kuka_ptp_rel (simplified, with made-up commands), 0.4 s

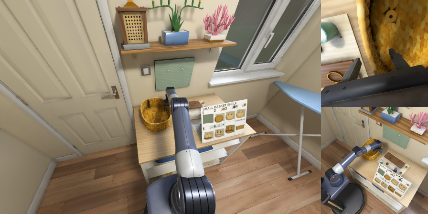R joints 11 81 24 1 72 167, 734 -130 81, 6 0 -100, -3 100 0, 72. Torso joints 579. Base. Head -14 43. Camera 23 132 810, 71 -18 -68, -25 -97 0

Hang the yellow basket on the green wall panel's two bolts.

PTP_REL {A1 -0.03, A2 0.06, A3 -0.15, A4 -0.02, A5 0.16, A6 0.05}
GRIP(14.4)
